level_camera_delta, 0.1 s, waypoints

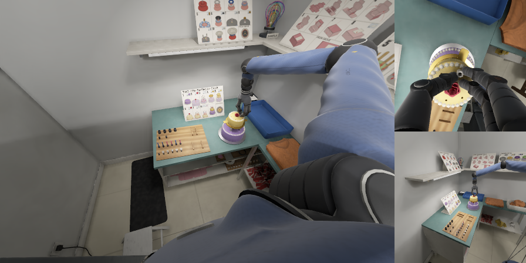R 351 668 815, 9 99 -6, 46 -10 -88, 4, tips 0 -16 176, 15 13 178, -15 8 177. Base. Camera 911, 0 73 68, 100 0 0

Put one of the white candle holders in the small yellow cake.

R500499500500501500498i500500500m500501499
